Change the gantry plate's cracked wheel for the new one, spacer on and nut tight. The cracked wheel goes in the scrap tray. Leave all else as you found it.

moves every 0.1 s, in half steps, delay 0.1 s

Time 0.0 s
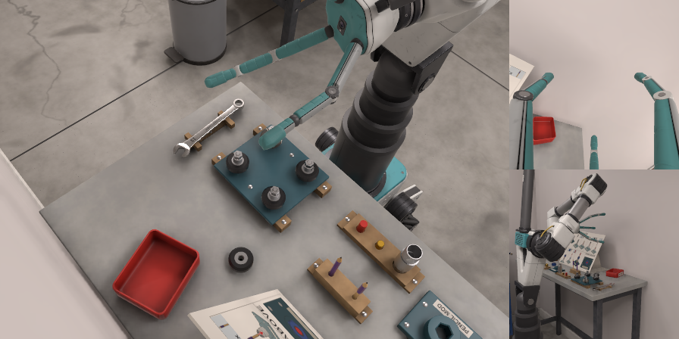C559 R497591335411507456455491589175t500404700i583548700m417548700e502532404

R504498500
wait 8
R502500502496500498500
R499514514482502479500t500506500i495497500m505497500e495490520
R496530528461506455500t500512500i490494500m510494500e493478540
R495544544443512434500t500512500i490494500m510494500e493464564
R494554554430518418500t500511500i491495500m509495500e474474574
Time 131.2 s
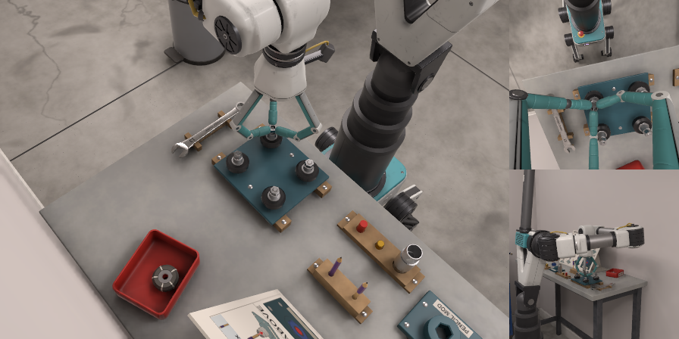C559 R516666367500600500483500401009t500489666i510505667m490505667e454590430

R504498498500648500500
R502500498500650500500e504484502
R502500500500650500500
R502498500500650500500
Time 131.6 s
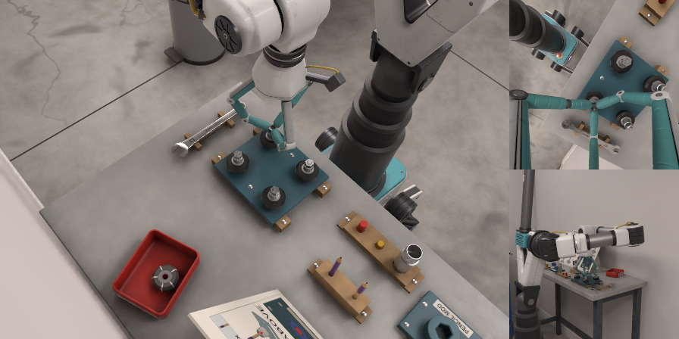C559 R516666366500600500417500444009t500489666i510505667m490505667e455587430

R502500500500650500500e502484506
R502500500500650500500
R502498498500650500500
R502498500500650500500
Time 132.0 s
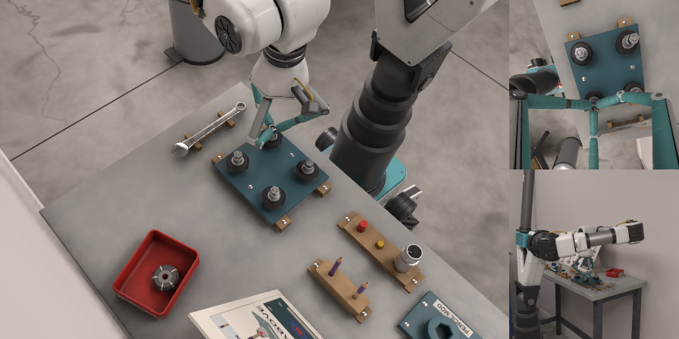C559 R516666366500600500403500523009t500489666i510505667m490505667e455584430

R502500500500650500500e502482506
R502500500500650500500
R502498498500648500500
R504500500500648500500
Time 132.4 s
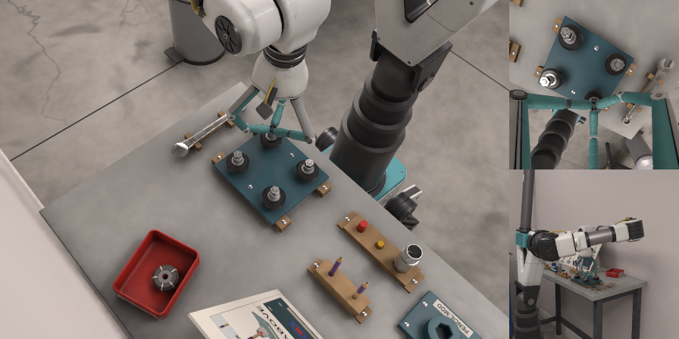C559 R516666366500600500450500587009t500489666i509505667m490505667e456581430

R502500500500650500500e504480504
R502500500500650500500
R502498500500650500500
R502500500500650500500
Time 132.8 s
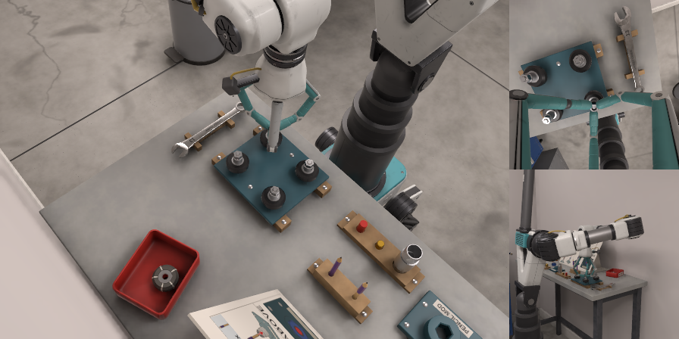C559 R516667366500600500530500596009t500489666i509505667m490505667e456578430

R502498500500650500500e506480502
R502500500500650500500
R504498498500650500500t500503499m505497497
R502500500500650500500e506476506
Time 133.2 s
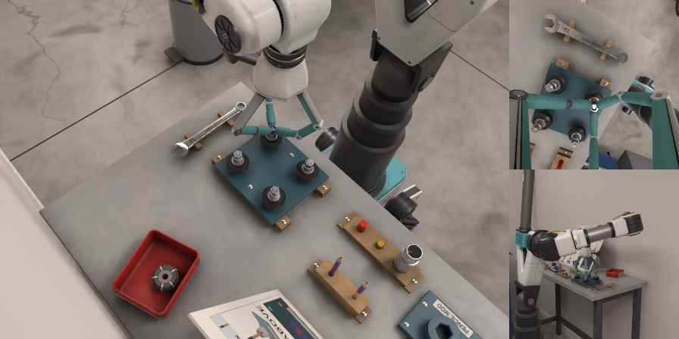C559 R516667366500600500594500534009t500489666i509505667m490505667e457575430

R502500500500650500500
R502500500500642500500t500502499i497498499m504498498
R502498500500604500500t500501500i499499500m501499500
R504498500500554500500t500499500i501500500m499500500
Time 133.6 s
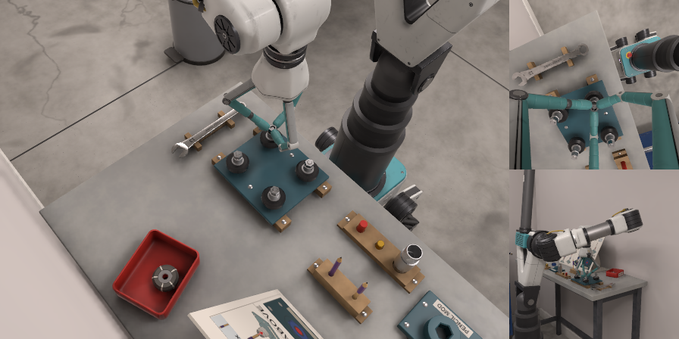C559 R516667366500600500594500465009t500489666i510505667m490505667e459570430

R504500500500480500500t500498500i501501500
R504500500500418500500t500498500i501501500m498501500e494518504
R502500498500374500500t500498500i502502500m498501500
R502498498500358500500t500498500m498501500
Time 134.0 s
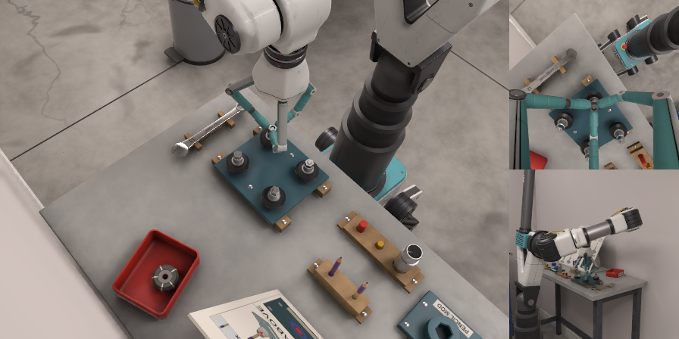C559 R516667367500600500599500484014t500487666i512506667m488506667e458572430

R502498498500352500500i502501500m498501500e489526507
R502500500500352500500t500499501m498501500
R502498500500350500500t500499501i501501500m499501500
R504500500500350502500t500499501
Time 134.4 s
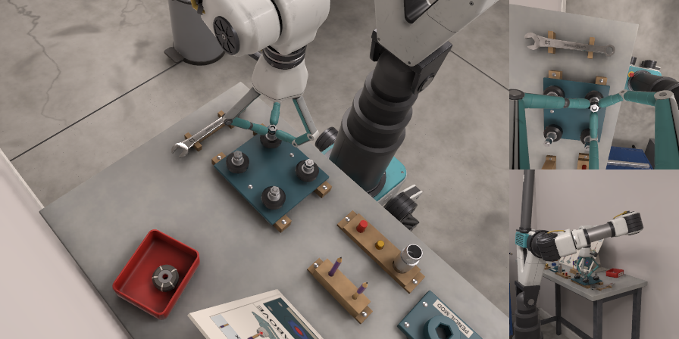C559 R516667366500600500585500552018t500485667i513508667m486507667e457576430

R502498500500350502500e492524505
R504500500500350500500t500499500
R502498500500350500500e493518508
R504498498500350500500
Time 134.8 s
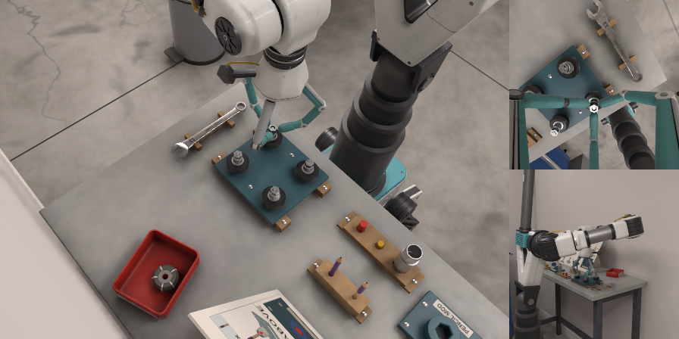C559 R516667367500600500519500598020t500484667i514508667m486508667e456580430

R502498498500350500500
R504500500500350500500e496520504
R502500500500352500500
R502500500500352500500
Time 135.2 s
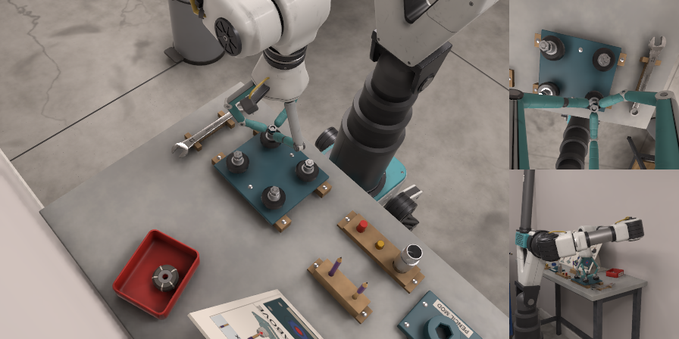C559 R516667366500600500433500575020t500484667i514508667m486508667e455583430

R502498500500350500500
R502498498500350500500e496520504
R504498500500350500500
R504498500500350500500
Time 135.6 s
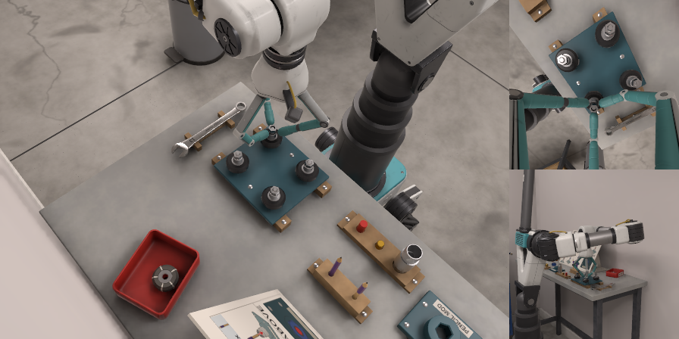C559 R516667366500600500400500502020t500484667i514508667m486508667e455586429

R504498500500350500500e496514506
R502500500500350500500
R502500498500352500500
R502500498500352500500e498514504
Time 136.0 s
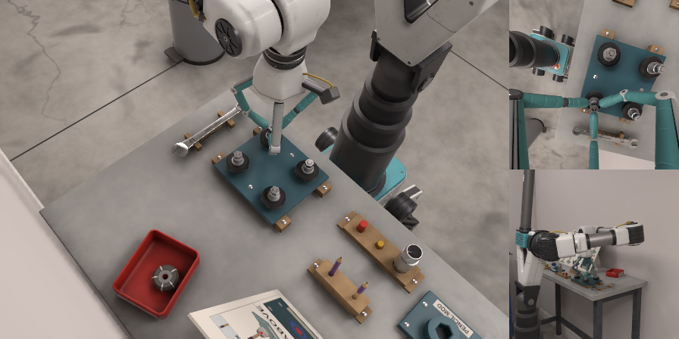C559 R516667367500600500424500436020t500484667i514508667m486508667e454588429

R502498498500350500500
R502498500500358500500
R504498500500396500500
R502500500500440500500
